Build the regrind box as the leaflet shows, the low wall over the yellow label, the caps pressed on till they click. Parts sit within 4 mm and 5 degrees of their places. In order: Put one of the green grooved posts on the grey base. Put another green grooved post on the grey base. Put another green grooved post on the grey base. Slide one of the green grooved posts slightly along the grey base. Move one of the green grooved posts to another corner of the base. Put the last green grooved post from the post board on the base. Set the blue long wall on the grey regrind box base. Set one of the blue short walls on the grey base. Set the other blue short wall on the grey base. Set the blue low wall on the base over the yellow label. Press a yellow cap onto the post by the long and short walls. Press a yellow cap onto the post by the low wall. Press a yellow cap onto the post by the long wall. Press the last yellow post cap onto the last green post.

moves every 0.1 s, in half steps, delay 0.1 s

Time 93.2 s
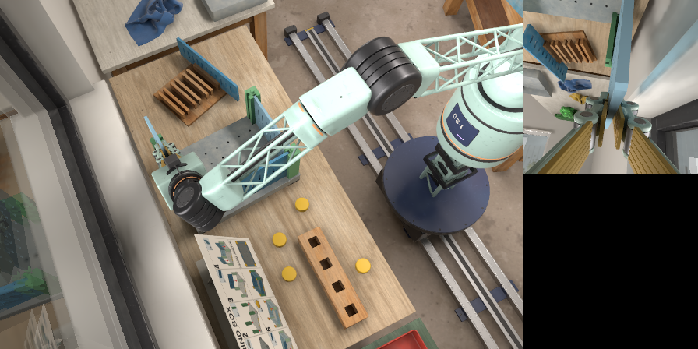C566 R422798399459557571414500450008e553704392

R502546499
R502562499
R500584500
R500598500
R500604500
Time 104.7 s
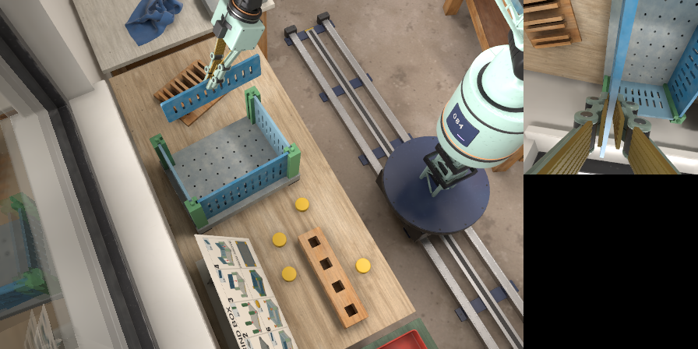C566 R452795453457587474551499414008e580647469

R472570485
R492550497
R501524502499500503500
hold
hold
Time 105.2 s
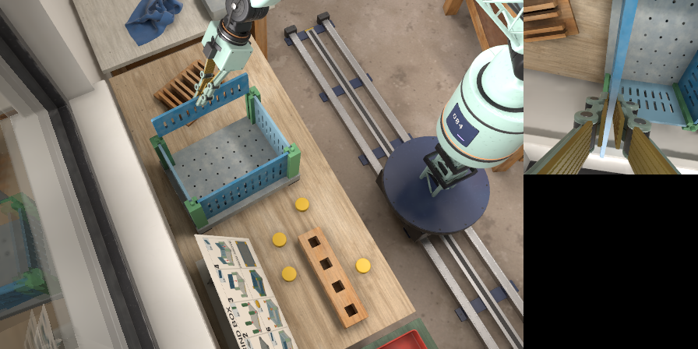C566 R445809449454585473550500414008e570656468

R501506502
R501510502502500499500
R501516502
R502522499
R502526499
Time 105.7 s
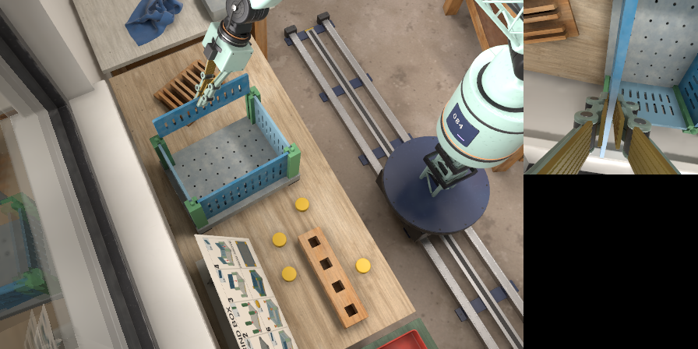C566 R445811450455585474551500414008e569657468

R500532500
R500546500
R501562502
R500584500
R501596502
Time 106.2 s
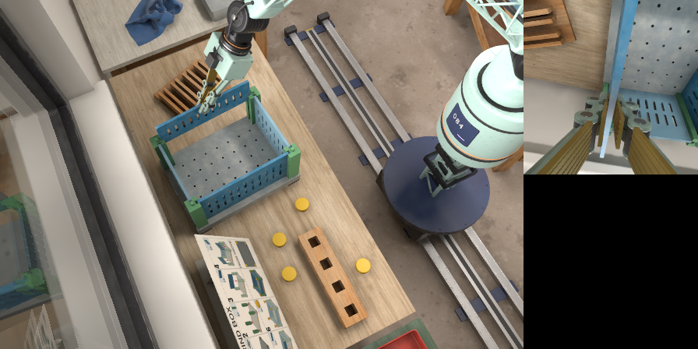C566 R445822450455585474551500414008e563663468

R501602502
R501598502
R502588499
R502574499
R503554501
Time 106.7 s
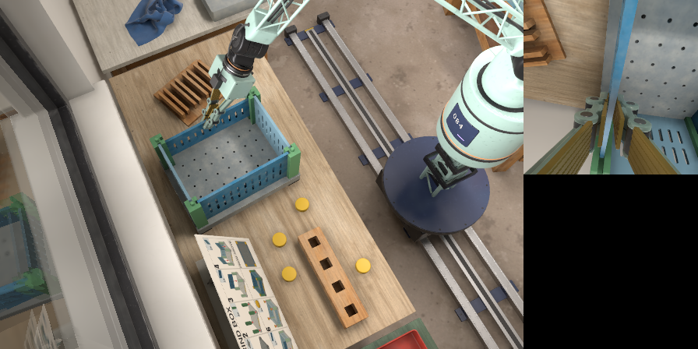C566 R445849450455585473551500414008e549681469

R501536502
R500516500
hold
R502502499
hold
